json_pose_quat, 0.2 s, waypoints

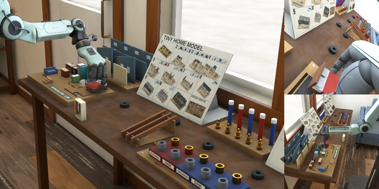R 357 459 48, 3 -1 -100, 93 -38 3, 31, tips 19 21 148, 19 89 150, 8 54 76, -13 51 67. Base. Camera 1340 -1194 721, -39 85 -36, 91 42 2
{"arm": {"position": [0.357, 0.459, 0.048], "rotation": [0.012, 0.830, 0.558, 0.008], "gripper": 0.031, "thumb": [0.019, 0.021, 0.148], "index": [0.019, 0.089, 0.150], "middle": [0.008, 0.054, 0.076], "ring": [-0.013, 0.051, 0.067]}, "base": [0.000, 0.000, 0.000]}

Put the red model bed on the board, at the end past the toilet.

{"arm": {"position": [0.344, 0.474, 0.043], "rotation": [0.013, 0.855, 0.518, 0.003], "gripper": 0.016, "thumb": [0.020, 0.032, 0.148], "index": [0.021, 0.079, 0.149], "ring": [-0.013, 0.051, 0.068]}}
